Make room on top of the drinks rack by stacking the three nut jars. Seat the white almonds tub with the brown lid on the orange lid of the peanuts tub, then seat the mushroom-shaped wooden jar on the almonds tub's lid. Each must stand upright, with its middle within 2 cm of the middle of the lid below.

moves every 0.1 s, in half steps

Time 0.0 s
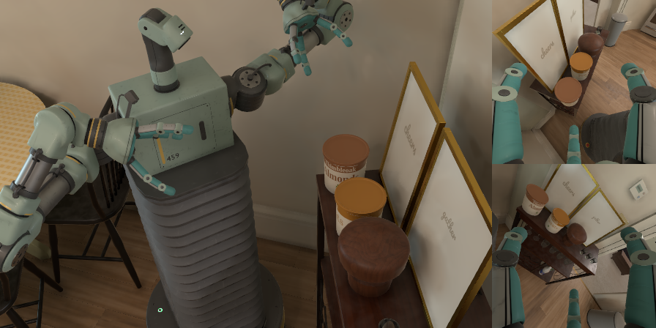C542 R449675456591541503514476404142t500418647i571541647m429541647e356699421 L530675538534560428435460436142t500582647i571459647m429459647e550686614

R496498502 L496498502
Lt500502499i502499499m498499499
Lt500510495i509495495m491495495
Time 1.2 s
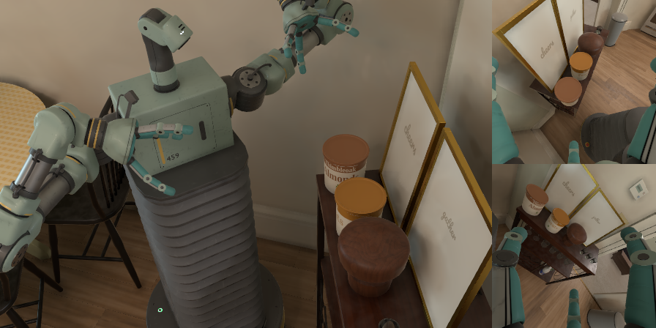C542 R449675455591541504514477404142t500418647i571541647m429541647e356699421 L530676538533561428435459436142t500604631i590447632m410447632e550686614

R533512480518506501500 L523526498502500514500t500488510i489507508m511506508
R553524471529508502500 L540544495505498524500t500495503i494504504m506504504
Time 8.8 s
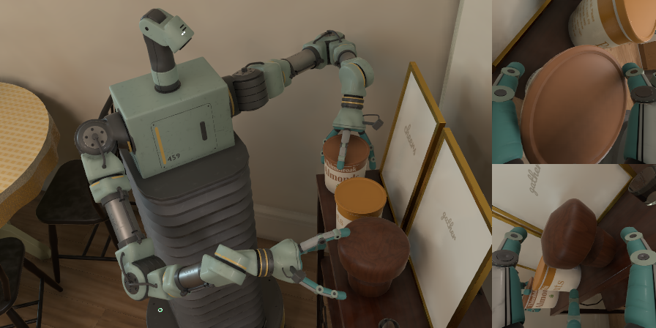C542 R528738430596523518478597495142t500418647i571541647m429541647e415760440 L546746516481579441476438425141t500583646i573458645m442467647e548716618

Li493504503m508504501
Lt500492502m509506501
Lt500491503m510508501
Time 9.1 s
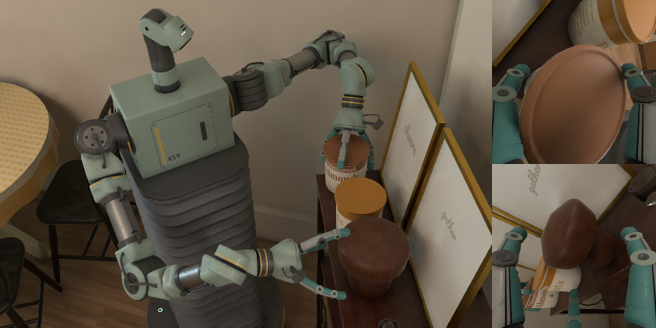C542 R528738430596523518478597495142t500418647i571541647m429541647e415760440 L547746516481579441476438425134t500581647i568461647m444467647e548716618

Lt500490503i497501501m511509501
Lt500488503i496502501m512510501
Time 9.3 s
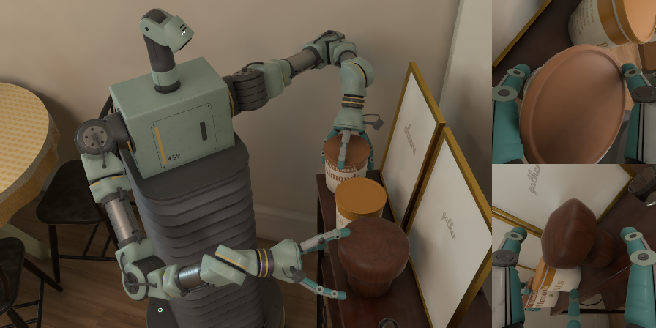C542 R528738430596523518478597495142t500418647i571541647m429541647e415760440 L547746516481579441476438425133t500581647i567461647m444467647e548716618

Lt499487504i495502502m513510501
Lt499486504i495503502m514511501
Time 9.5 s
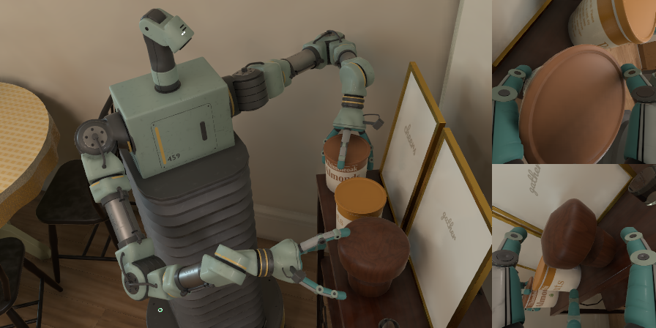C542 R528738430596523518478597495142t500418647i571541647m429541647e415760440 L547746516481579441476438425131t500580647i565462648m445468647e548716618

Lt499485504i495503502m515512501
Lt499484504m515514500
L496498500t499482504i494503502m517515500
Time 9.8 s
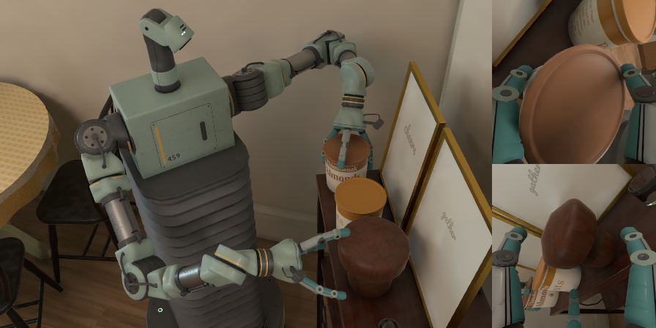C542 R528738430596523518478597495142t500418647i571541647m429541647e415760440 L547746516481579441476438425129t500580647i564463649m445469647e548716618

L496490500499498498500t499482505i493504502m518516500
L496476500499496498500t499481505i492505503m519515500
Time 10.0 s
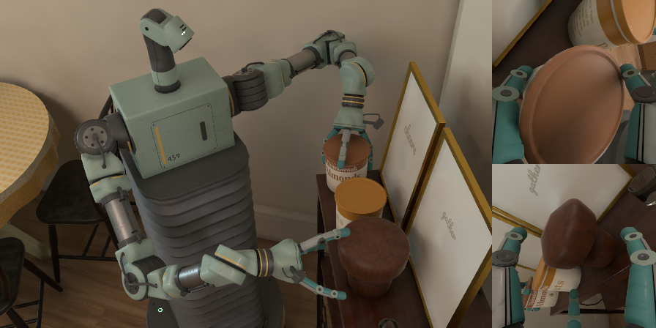C542 R528738430596523519478597495142t500418647i571541647m429541647e415760440 L547745516481579441477438425128t500579647i564462649m445470648e548716618

L495446498499490498500t499480504i491506502m521516499
L496416495499486498500t498481504i488508503m522515499e523488474
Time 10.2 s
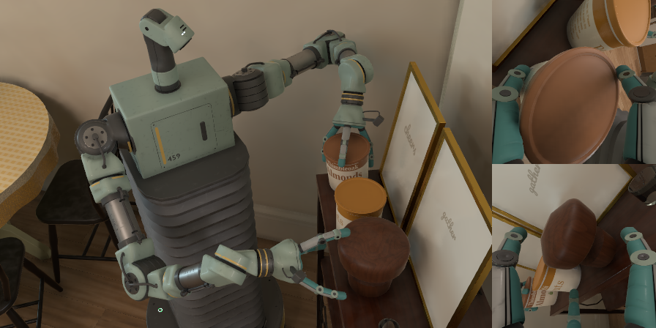C542 R528738430596523519478597495142t500418647i571541647m429541647e415760440 L547742516483579441479438424126t500574649i567460648m446472648e548716618

L497388488499480498500t498484503i483512504m523514499e538482458
L495372480499478498500t498484503i480513505m524515498e552472445
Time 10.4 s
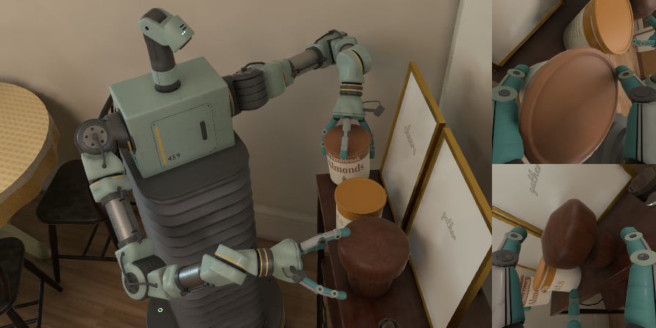C542 R528738430596523519478597495142t500418647i571541647m429541647e415760440 L547736515485579440481438424126t500574649i567461647m447472648e551715616

L496368467499476498500t498482503i479513505m525515498e565456421
L496372453500476500500t498481503i477514505m526515498e573448405
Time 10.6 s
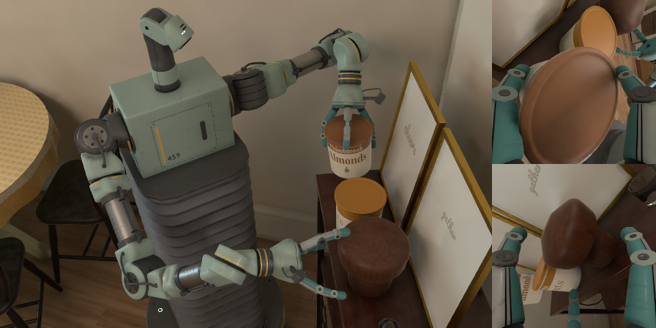C542 R528738430596523519478597495142t500418647i571541647m429541647e415760441 L547723512491579439488438422125t500574649i567461648m447472648e555712610

L498386433500476500500t498480503i476514505m528516497
L500404414500476500500t498480503i475515505m529516497
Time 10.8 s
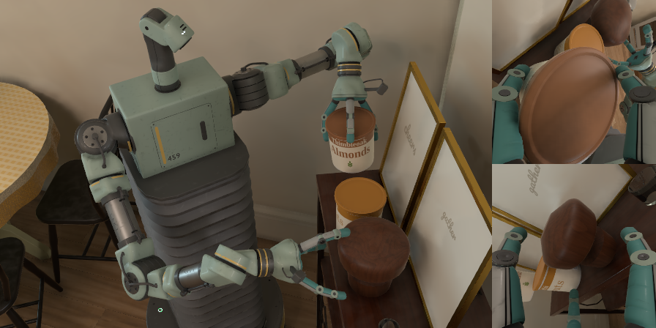C542 R528738430596523518478597495142t500418647i571541647m429541647e415760440 L547714507494579439493438422125t500574649i567461648m447472648e561707602

L500430394499474498500t498480503
L500452381499474498500t498480503
